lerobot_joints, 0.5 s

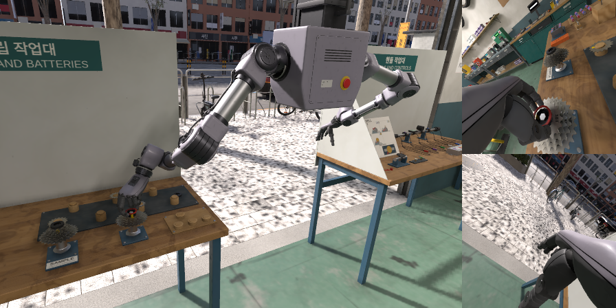R joints -44 74 109 23 -23 53, 371 -510 202, 0 0 -100, 100 0 0, 96, tips 15 -12 123, 26 105 124, 5 106 125, -16 106 122, -40 102 103. L joints -22 44 88 12 -88 126, 222 644 109, -1 2 -100, 50 -87 -2, 37, tips 16 -20 124, 23 -73 125, 5 -72 125, -12 -43 56, -28 -40 51. Torso joints 658. Base. Camera -771 770 666, 83 -46 -33, -48 -88 3
{"right_j1.pos": -44.0, "right_j2.pos": 74.1, "right_j3.pos": 108.6, "right_j4.pos": 22.9, "right_j5.pos": -22.7, "right_j6.pos": 52.7, "right_grip.pos": 100, "right_thumb_x.pos": 15.0, "right_thumb_y.pos": -12.1, "right_thumb_z.pos": 123.1, "right_index_x.pos": 25.9, "right_index_y.pos": 105.4, "right_index_z.pos": 124.4, "right_middle_x.pos": 5.0, "right_middle_y.pos": 106.3, "right_middle_z.pos": 125.3, "right_ring_x.pos": -16.1, "right_ring_y.pos": 106.2, "right_ring_z.pos": 121.7, "right_little_x.pos": -39.7, "right_little_y.pos": 102.0, "right_little_z.pos": 103.2, "left_j1.pos": -21.9, "left_j2.pos": 44.2, "left_j3.pos": 88.3, "left_j4.pos": 11.9, "left_j5.pos": -88.0, "left_j6.pos": 126.0, "left_grip.pos": 39, "left_thumb_x.pos": 15.7, "left_thumb_y.pos": -20.1, "left_thumb_z.pos": 124.1, "left_index_x.pos": 22.8, "left_index_y.pos": -72.6, "left_index_z.pos": 125.5, "left_middle_x.pos": 5.0, "left_middle_y.pos": -72.0, "left_middle_z.pos": 125.2, "left_ring_x.pos": -11.8, "left_ring_y.pos": -43.2, "left_ring_z.pos": 56.1, "left_little_x.pos": -27.8, "left_little_y.pos": -40.4, "left_little_z.pos": 51.2, "t1.pos": 657.7, "forward.pos": 0.0, "left.pos": 0.0, "turn_left.pos": 0.0}

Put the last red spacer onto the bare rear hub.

{"right_j1.pos": -44.0, "right_j2.pos": 74.2, "right_j3.pos": 108.6, "right_j4.pos": 22.8, "right_j5.pos": -22.7, "right_j6.pos": 52.8, "right_grip.pos": 100, "right_thumb_x.pos": 15.0, "right_thumb_y.pos": -12.0, "right_thumb_z.pos": 123.1, "right_index_x.pos": 25.9, "right_index_y.pos": 105.4, "right_index_z.pos": 124.4, "right_middle_x.pos": 5.0, "right_middle_y.pos": 106.3, "right_middle_z.pos": 125.3, "right_ring_x.pos": -16.1, "right_ring_y.pos": 106.2, "right_ring_z.pos": 121.8, "right_little_x.pos": -39.7, "right_little_y.pos": 102.0, "right_little_z.pos": 103.2, "left_j1.pos": -21.6, "left_j2.pos": 43.8, "left_j3.pos": 87.7, "left_j4.pos": 11.5, "left_j5.pos": -87.7, "left_j6.pos": 125.7, "left_grip.pos": 23, "left_thumb_x.pos": 16.1, "left_thumb_y.pos": -28.3, "left_thumb_z.pos": 123.1, "left_index_x.pos": 22.8, "left_index_y.pos": -67.8, "left_index_z.pos": 124.1, "left_middle_x.pos": 5.0, "left_middle_y.pos": -67.4, "left_middle_z.pos": 124.1, "left_ring_x.pos": -11.7, "left_ring_y.pos": -43.3, "left_ring_z.pos": 56.1, "left_little_x.pos": -27.6, "left_little_y.pos": -40.5, "left_little_z.pos": 51.2, "t1.pos": 657.6, "forward.pos": 0.0, "left.pos": 0.0, "turn_left.pos": 0.0}
